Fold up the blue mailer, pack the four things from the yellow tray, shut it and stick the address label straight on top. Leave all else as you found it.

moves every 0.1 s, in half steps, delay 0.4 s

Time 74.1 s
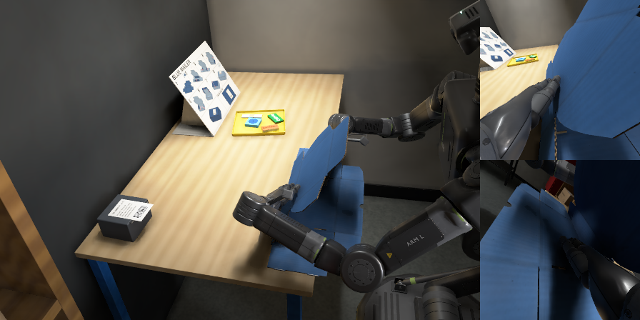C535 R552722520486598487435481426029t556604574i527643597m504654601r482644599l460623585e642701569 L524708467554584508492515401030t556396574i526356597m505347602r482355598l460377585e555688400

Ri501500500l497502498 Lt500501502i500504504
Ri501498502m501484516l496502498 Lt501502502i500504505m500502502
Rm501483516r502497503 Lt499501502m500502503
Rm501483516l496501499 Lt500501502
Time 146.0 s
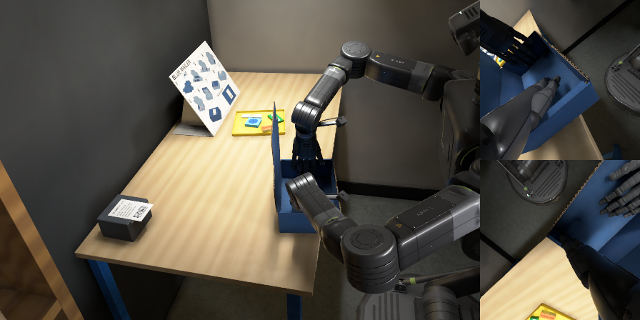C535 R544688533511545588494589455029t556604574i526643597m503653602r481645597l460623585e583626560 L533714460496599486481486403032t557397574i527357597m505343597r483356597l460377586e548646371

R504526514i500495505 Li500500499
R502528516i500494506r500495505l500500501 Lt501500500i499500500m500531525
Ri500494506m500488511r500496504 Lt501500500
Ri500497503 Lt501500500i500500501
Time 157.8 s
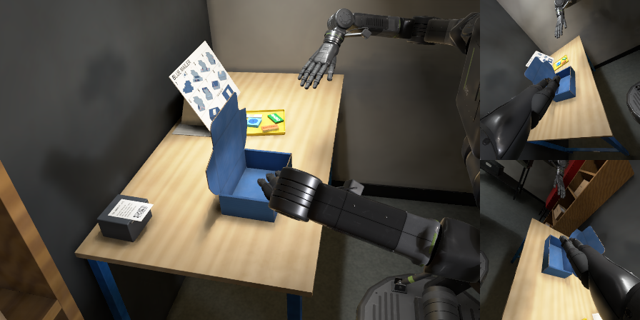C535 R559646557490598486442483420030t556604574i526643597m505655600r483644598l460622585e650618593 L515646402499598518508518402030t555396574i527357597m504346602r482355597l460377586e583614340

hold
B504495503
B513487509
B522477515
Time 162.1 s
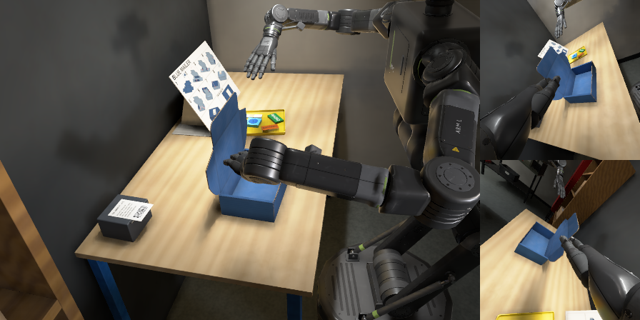C535 R513646586492598484457483411030t556604574i526643597m505655600r483644598l460622585e596619638 L498646426496598517525518405030t555396574i527357597m504346602r482355597l460377586e576615377

hold
hold
hold
hold
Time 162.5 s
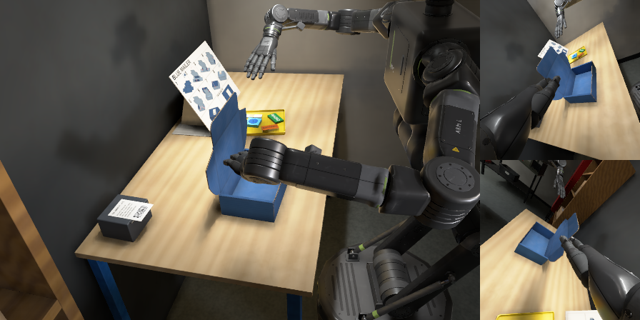C535 R513646585492598484457483411030t556604574i526643597m505655600r483644598l460622585e596619638 L498646426496598517525518405030t555396574i527357597m504346602r482355597l460377586e576615377

Rt503498501i500498502
Rt518481512i500490511m500493507r500492508l500499501
Rt521453530i499479519m501478518r502453523l502484512
Rt500425544i498471522m502463522r505410504l511441515
Rt457412539i498473517m501463516r507412464l517422485
Rt442430520m501477507r506450447l514441460
Rt460460503m500488501r502487464l511479462
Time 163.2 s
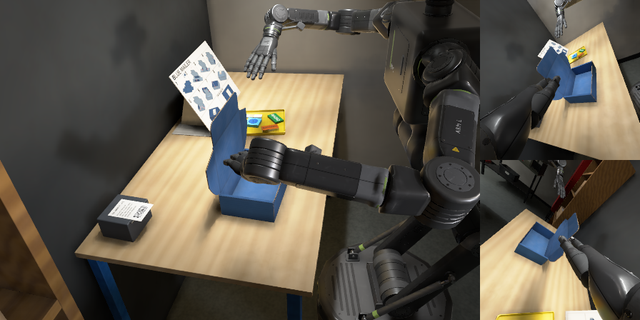C535 R513646585492598484457483411032t562600577i526640600m505653602r483643600l460622586e596619638 L498646426496598517525518405030t555396574i527357597m504346602r482355597l460377586e576615377

Rt484482497m500495500l505499484
Rt492493498l501500496
hold
Rt495506501i500495501m500498500l500500499
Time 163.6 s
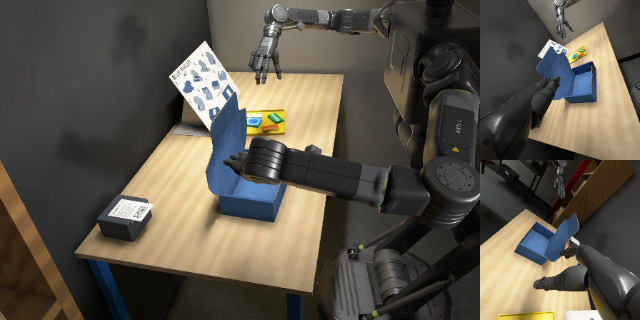C535 R513646585492598484457483411089t537505626i524608623m506611625r490541579l475541577e596619638 L498646426496598517525518405030t555396574i527357597m504346602r482355597l460377586e576615377

R497508508502512500500t498512501i500491501m500492500
R491522521502526500500t499513501i500492501m500488500
R490530528504534497500i500494500m500489500
R488530528504536497500i500494500m500495500
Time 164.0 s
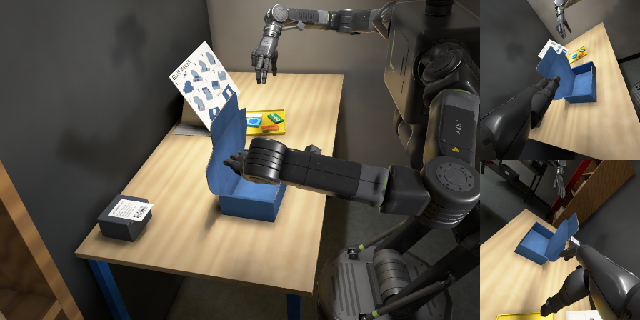C535 R513646586492598484457483411096t517487623i524606624m506606625r490540566l479539560e596619638 L498646426496598517525518405030t555396574i527357597m504346602r482355597l460377586e576615377

R488530528504536497500t500495499i500498500m500499500
R488530528504538497500t500505500i499493501m500493500r500501498l500500498
R488530528504536497500t500500499i500499500m500499500r500501500l501500500
R488530526502536498500t500500499r500500501
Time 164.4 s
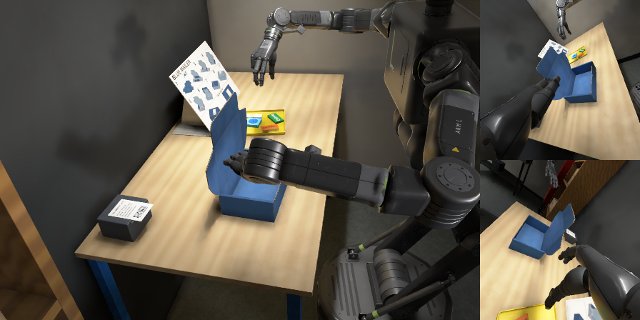C535 R512650589491599487444485419079t515501626i524596625m506595625r490540566l479539560e599618639 L498646426496598517525518405030t555396574i527357597m504346602r482355597l460377586e576615377

R488530528502536498500t500496499i500501500m500501500r500500501l500500501
R488530528504536497500t500500499i500501500m500501500
R486530528504536497500t500501500
R486530526502536498500
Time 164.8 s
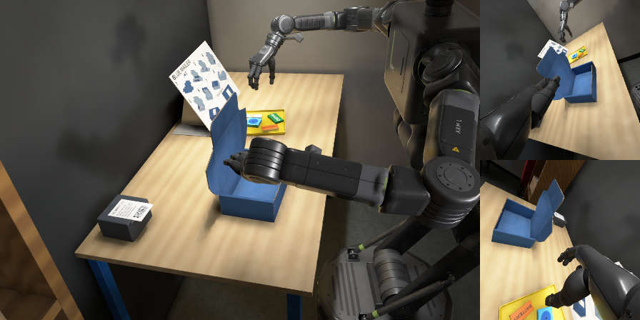C535 R509656594491599492426488434072t515503626i523590626m506590625r490540565l478539559e603617640 L498646426496598517525518405030t555396574i527357597m504346602r482355597l460377586e576615377

R486530528501536496500
R488528528503536495500
R488530528503538495500
R486530526502538498500
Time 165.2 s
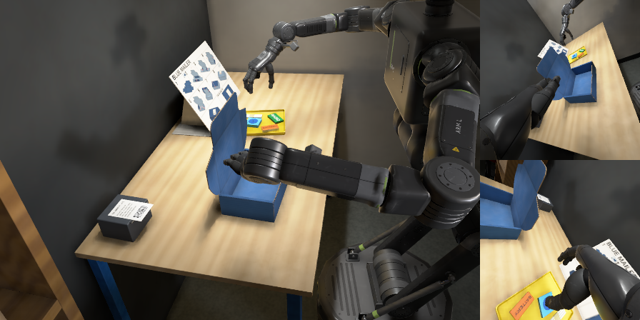C535 R506664601492600496410491458075t515502624i524592626m506592625r490540566l478539560e604618640 L498646426496598517525518405030t555396574i527357597m504346602r482355597l460377586e576615377

R486530528500536498500
R486530528499536496500
R488530528501536496500
R486530528501536496500
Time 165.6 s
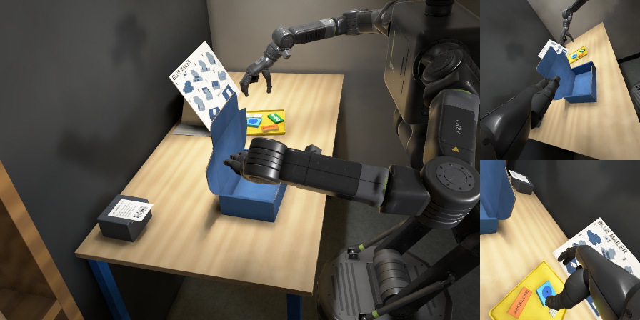C535 R503670607494600499402494483075t515502624i524592625m506592625r490540566l478539560e603621639 L498646426496598517525518405030t555396574i527357597m504346602r482355597l460377586e576615377

R486530528499536496500
R488528528499536496500e478516487
R493518519500524498500
R497506508
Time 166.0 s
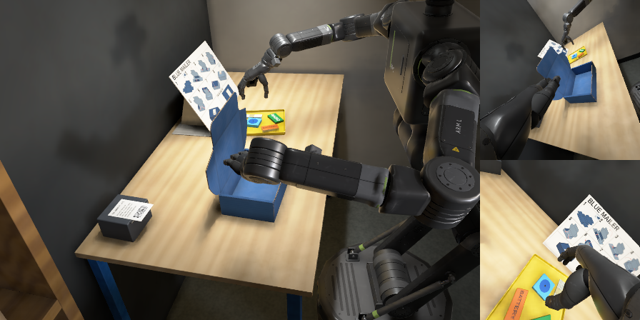C535 R500676612497600500400497507075t515502624i524592625m506592625r490540566l478539560e600625637 L498646426496598517525518405030t555396574i527357597m504346602r482355597l460377586e576615377

hold
hold
hold
hold
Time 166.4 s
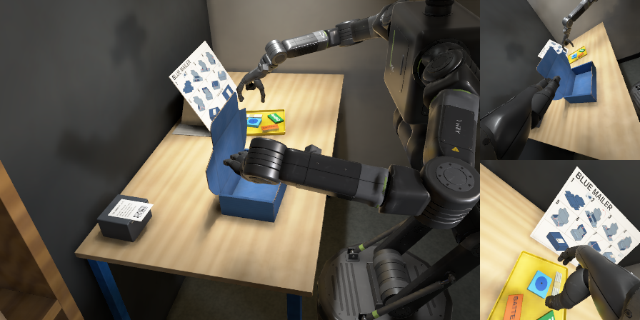C535 R497683618500600500406500533075t515502624i524592625m506592625r490540566l478539560e596629634 L498646426496598517525518405030t555396574i527357597m504346602r482355597l460377586e576615377

hold
R500498500
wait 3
R502540502
R503580504500498500500
R505592503
R503576504
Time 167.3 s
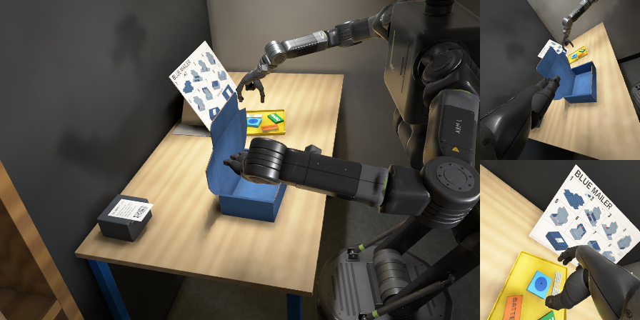C535 R497683619500600500406500533075t515502624i524592625m506592625r490540566l478539560e596629634 L498646426496598517525518405030t555396574i527357597m504346602r482355597l460377586e576615377

R502562502
R502550500
R502536500
R502526500
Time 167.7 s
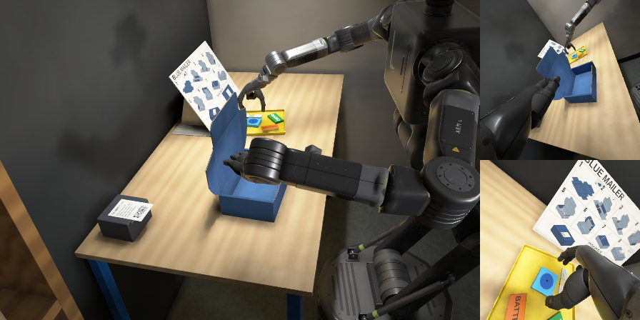C535 R497696619500600500405500532075t515502624i524592625m506592625r490540566l478539560e596634632 L498646426496598517525518405030t555396574i527357597m504346602r482355597l460377586e576615377

R502514502
hold
hold
hold
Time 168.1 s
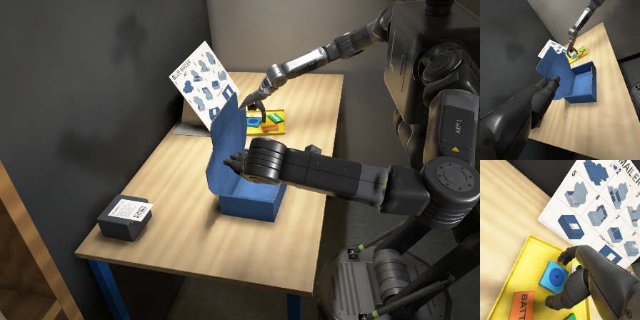C535 R497707619500600500405500532075t515502624i524592625m506592625r490540566l478539560e595639629 L498646426496598517525518405030t555396574i527357597m504346602r482355597l460377586e576615377

Rt500504500i500495500m500495500
hold
Rt500504500i500495500m500495500
Rt500504500i500495500m500495500
Rt500504500i500495500m500495500
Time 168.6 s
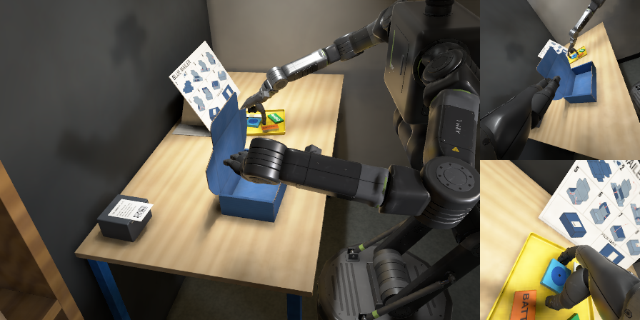C535 R497709619500600500405500532075t515502624i524592625m506592625r490540566l478539560e595640628 L498646426496598517525518405030t555396574i527357597m504346602r482355597l460377586e576615377

Rt500504500i500495500m500495500
Rt500504500i500495500m500495500
Rt500499500i500495500m500495500
Rt500503500i500499500m500499500
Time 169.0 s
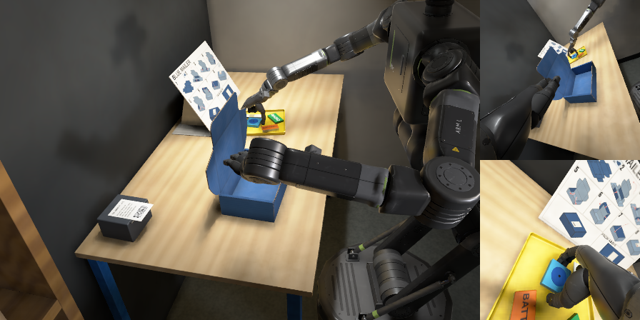C535 R497709619500600500405500532062t515507624i524585625m506585625r490540566l478539560e595640628 L498646426496598517525518405030t555396574i527357597m504346602r482355597l460377586e576615377

Rt500509500i500499500m500499500r500500498l501500498
Rt501514499i500497499m500497499r500500497
Ri499495499r500500497l501500497
R500498500t501512499i499493500m500493499r500500497
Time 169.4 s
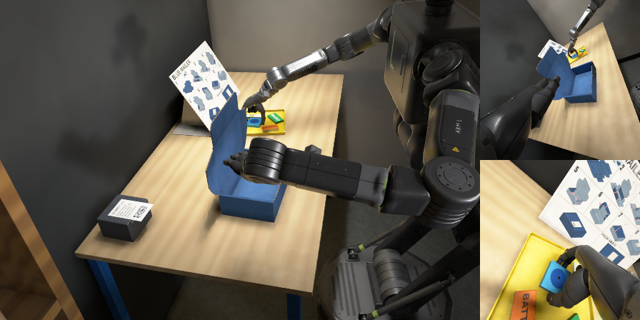C535 R497709619500600500405500532058t515507624i524580626m506580625r490540566l478539560e595640628 L498646426496598517525518405030t555396574i527357597m504346602r482355597l460377586e576615377

Rr500500497l501500497
Rr500500497
Rt500512499i500493499r500500497l500500498
R502498500r500501497l500500498
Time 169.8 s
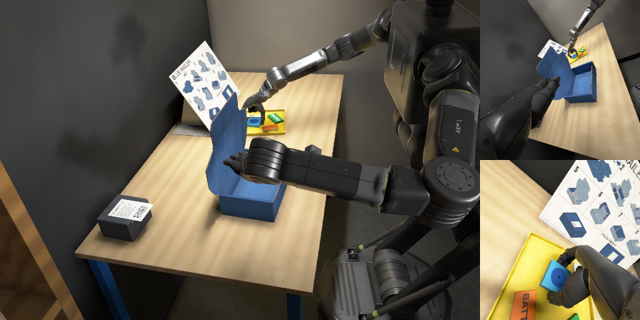C535 R497709619500600500405500532056t515511624i524581625m506582625r490540563l479539557e595640628 L498646426496598517525518405030t555396574i527357597m504346602r482355597l460377586e576615377

R502496500
R502490500r500501498l500501498
R502478500
R500458502
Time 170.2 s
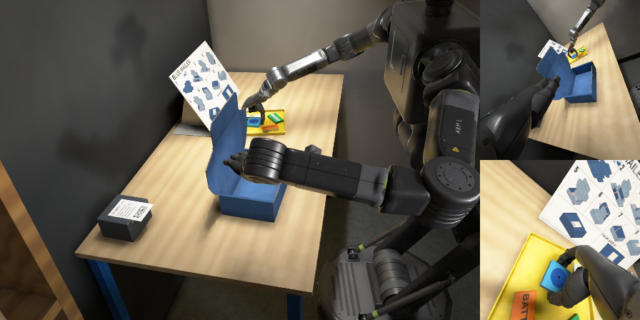C535 R497709619500600500405500532055t515510624i524581626m506581625r490540559l479539554e595640628 L498646426496598517525518405030t555396574i527357597m504346602r482355597l460377586e576615377

R500442500r500501499l500501499
R501436496
R504440483
R505456449r499501499l500501499e492490503
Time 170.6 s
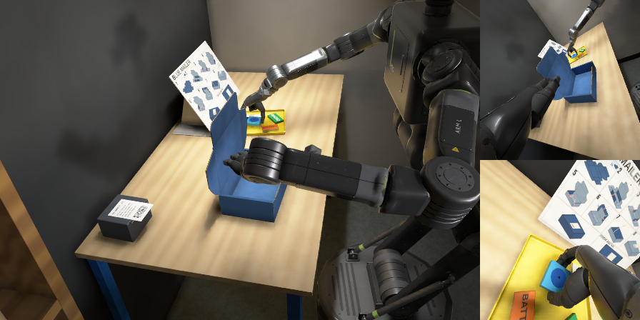C535 R497707619500600500405500532055t515510624i524581625m506581625r490541557l478540552e595639629 L498646426496598517525518405030t555396574i527357597m504346602r482355597l460377586e576615377

R508474412
R515480393
R523478390
R529474395500498498500
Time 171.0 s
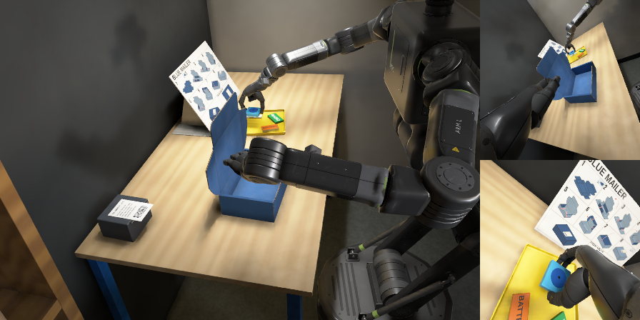C535 R497694617500600500405500533055t515510624i524580625m506581625r490542556l478541551e596635631 L498646426496598517525518405030t555396574i527357597m504346602r482355597l460377586e576615377

R532472398
R534468400
R536468400e470520472
R536468402e465520467
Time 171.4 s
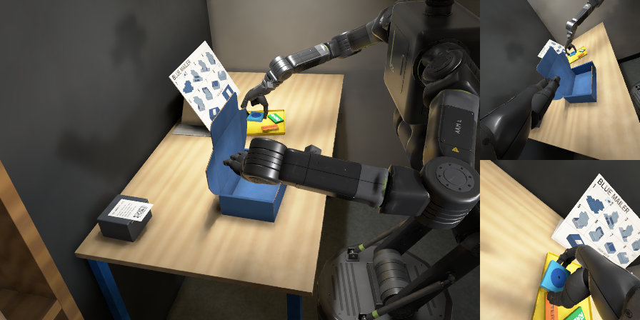C535 R501690594500600500405500532055t515510624i524580625m506581625r490543556l478542551e593638628 L498646426496598517525518405030t555396574i527357597m504346602r482355597l460377586e576615377

R536466402e460524457
R536466400e454526450
R534468400500498500500
R530468399
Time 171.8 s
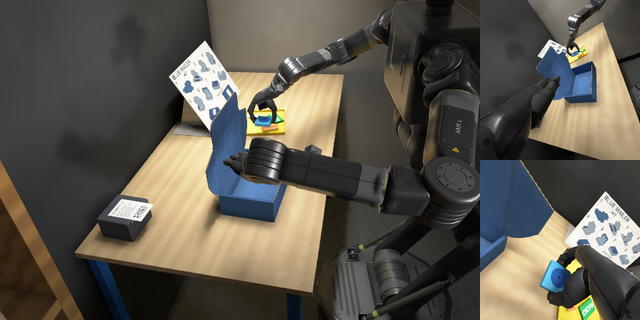C535 R508684573500600500405500532055t515510624i524580625m506581625r490543556l478542551e588642623 L498646426496598517525518405030t555396574i527357597m504346602r482355597l460377586e576615377

R526472399
R515474395
R497484397e442510407
R467508414e452502420
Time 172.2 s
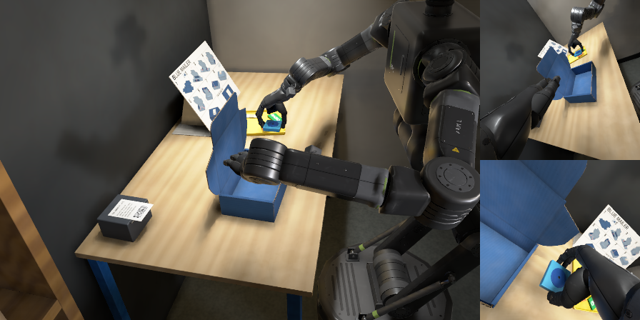C535 R515677552500600500405500531055t515510624i524580625m506581625r490543556l478542551e578648613 L498646426496598517525518405030t555396574i527357597m504346602r482355597l460377586e576615377

R441534438
R422552461500498500500
R420554475
R448536489
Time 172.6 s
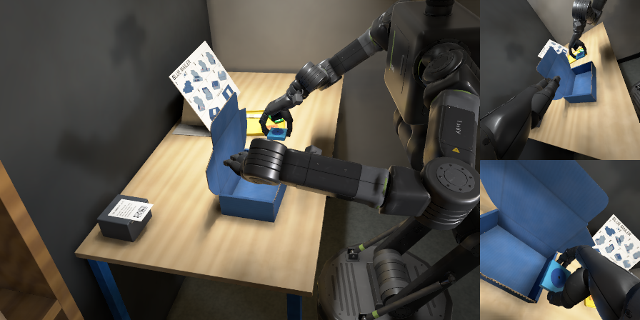C535 R516673530500600500405500531055t515510624i524580625m506581625r490543556l478542551e567652594 L498646426496598517525518405030t555396574i527357597m504346602r482355597l460377586e576615377

hold
hold
hold
Rt502512499
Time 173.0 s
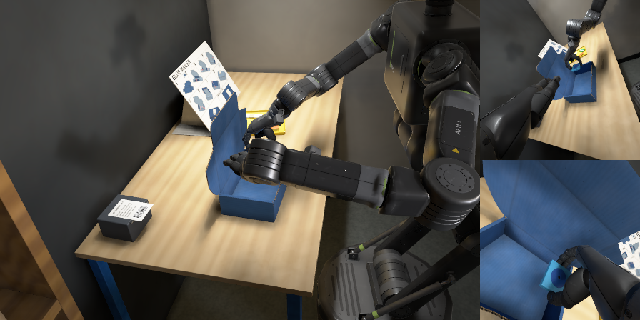C535 R500683521501600501405500530055t515510624i524580625m506581625r490543556l478542551e561652583 L498646426496598517525518405030t555396574i527357597m504346602r482355597l460377586e576615377

hold
R501498504
R501498504
hold
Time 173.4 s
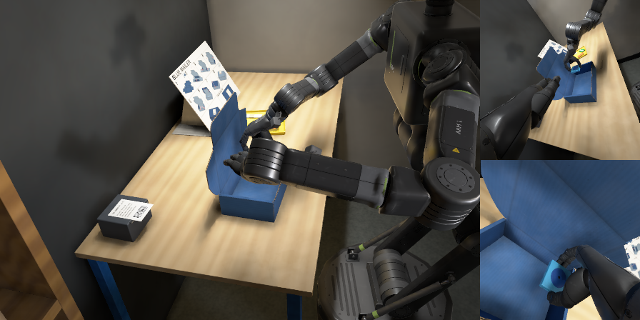C535 R500684521500600501405500530055t515510624i524580625m506581625r490543556l478542551e561652582 L498646426496598517525518405030t555396574i527357597m504346602r482355597l460377586e577615377

hold
R497536505
R493572505t500513499
R497586505e518520497
R500574502
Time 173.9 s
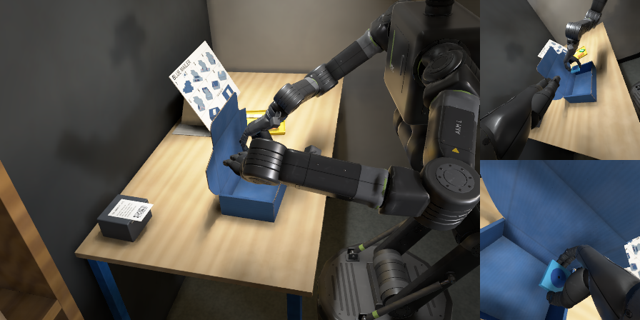C535 R499684522500600501405500530055t516510624i524580625m506581625r490543556l478542551e561652582 L498646426496598517525518405030t555396574i527357597m504346602r482355597l460377586e576615377

R502562502
R502550502
R502536502
R502526502
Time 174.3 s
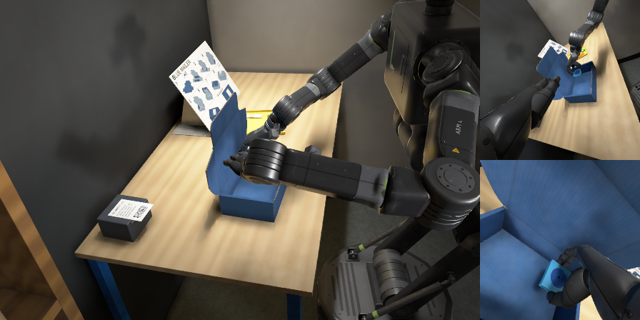C535 R498696522500600501405500530055t516510624i524580625m506581625r490543556l478542551e564655582 L498646426496598517525518405030t555396574i527357597m504346602r482355597l460377586e576615377

R502512502
hold
hold
hold
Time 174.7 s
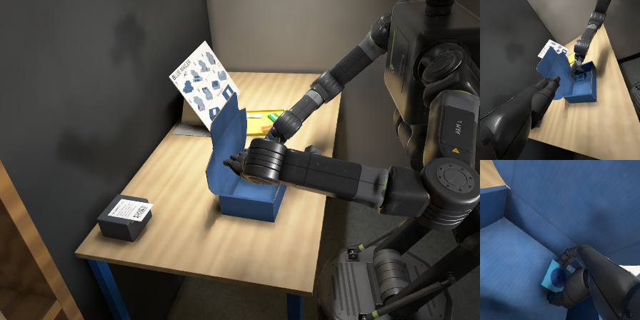C535 R498708522500600501405500530055t516510624i524580625m506581625r490543556l478542551e567658581 L498646426496598517525518405030t555396574i527357597m504346602r482355597l460377586e576615377

Rt499513499m500494498
hold
R502496500
hold
hold
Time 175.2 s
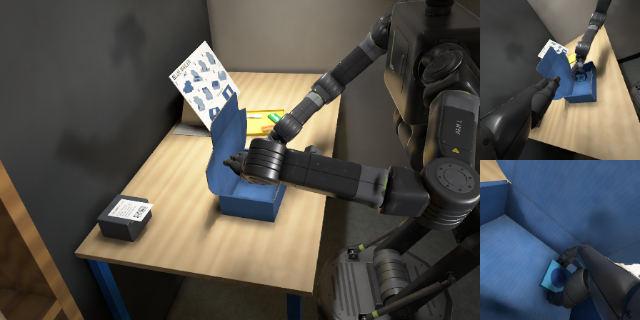C535 R498709522500600501405500530055t516510624i524580625m506581625r490543556l478542551e567659581 L498646426496598517525518405030t555396574i527357597m504346602r482355597l460377586e576615377

hold
Rt500506500i500497500m500497500
Rt501500500i500499500m500499500
Rt500499500i500501500m500501500
Rt500499500i500502500m500502500
Rt500499500i500503500m500503500
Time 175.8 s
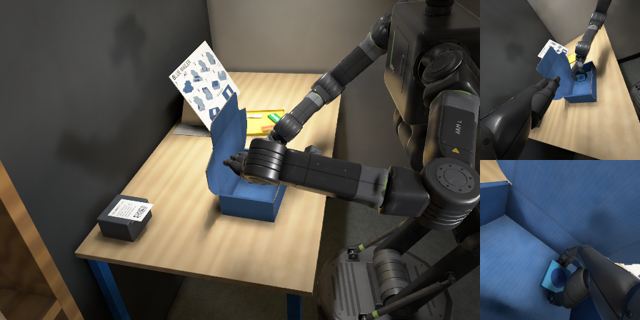C535 R498709522500600501405500530055t515510624i524580625m506581625r490543556l478542551e567659580 L498646426496598517525518405030t555396574i527357597m504346602r482355597l460377586e576615377

Rt500498500i500503500m500503500
Rt500497500i500503500m500504500
Rt500498500
Rm500503500
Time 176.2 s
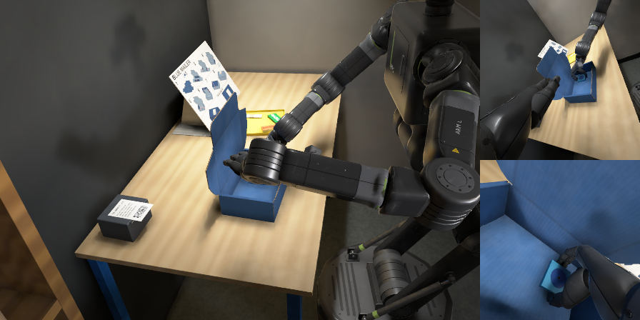C535 R498709522500600501405500530059t515508624i524582625m506582625r490543556l478542551e567659580 L498646426496598517525518405030t555396574i527357597m504346602r482355597l460377586e576615377

Ri500501500
hold
hold
R500472502
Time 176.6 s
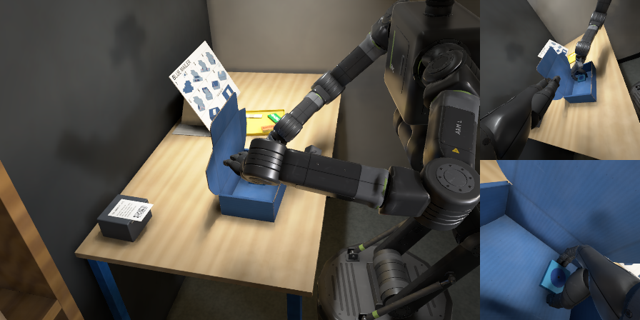C535 R498709522500600501405500530064t515506624i524585625m506586625r490543556l478542551e567659580 L498646426496598517525518405030t555396574i527357597m504346602r482355597l460377586e576615377

R502444502
R504418501i500501500r500499502l500499501e479476511
R510408503m500499500r500498502e475474512
R523402507t500501500r500498506l501498505e482476515
R540412514l501499504e493484521
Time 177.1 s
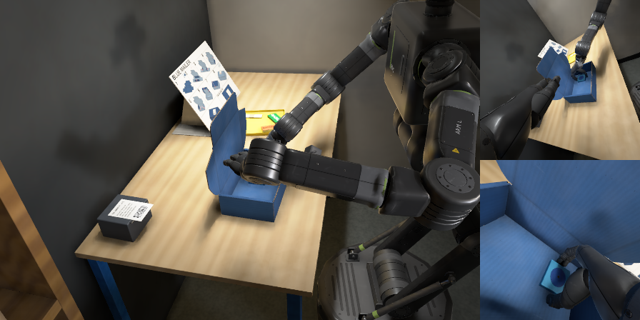C535 R498708522500600501405500530066t515505624i524586625m507588625r490543556l478542551e567658581 L498646426496598517525518405030t555396574i527357597m504346602r482355597l460377586e576615377

R555428535e505490538
R564450550m500501500r500500502l501498503e519496550
R546472540r500500502l501498503
Rr500500502
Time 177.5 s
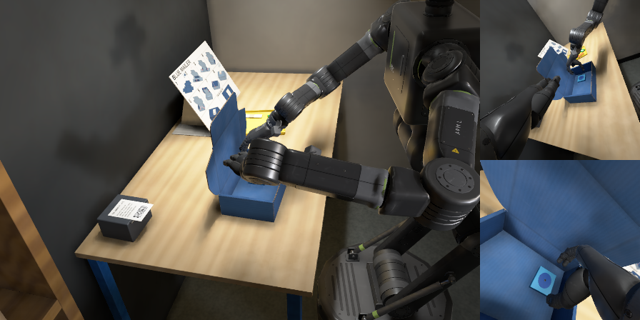C535 R500689522500600500405500530066t515505624i524587625m507587625r490541559l478541553e563654583 L498646426496598517525518405030t555396574i527357597m504346602r482355597l460377586e576615377

Rr500500502
Rr500500502l500501501
hold
Rl500501501
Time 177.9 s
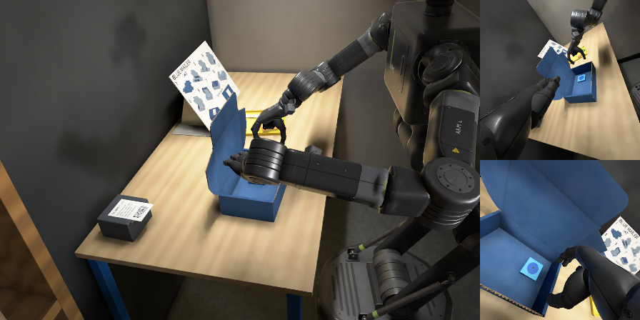C535 R511678529499600500405499530066t515506624i524587625m507587625r490540563l479538557e566652592 L498646426496598517525518405030t555396574i527357597m504346602r482355597l460377586e576615377

hold
R503498504
hold
hold
